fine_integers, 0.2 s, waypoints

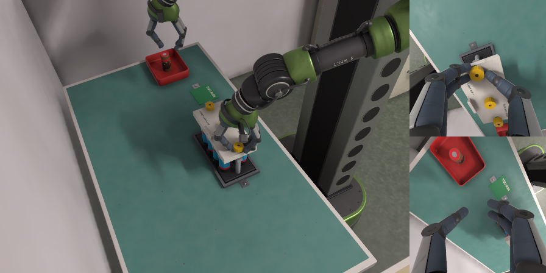R 367 -287 901, 0 0 -100, -85 53 0, 34, tips 0 -26 145, 12 25 147, -12 25 147. L 348 116 833, 0 0 -100, 90 -44 0, 25, tips 0 22 146, 12 -20 147, -12 -20 147. Base. Camera 635 618 1557, -24 -60 -76, -90 43 -6
36746,-28669,90062,15182,-27483,21,3384,0,-2585,14547,1151,2493,14702,-1152,2525,14694,34787,11639,83258,-26638,-16643,-8,2488,0,2204,14561,1151,-1973,14662,-1152,-2015,14702,0,0,0

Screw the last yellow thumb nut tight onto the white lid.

36738,-28677,90059,15184,-27486,7,3366,0,-2610,14553,1151,2483,14708,-1152,2519,14700,34842,11638,83222,-26850,-16291,1,558,0,1704,14561,1152,-1473,14662,-1152,-1415,14702,0,5,-2
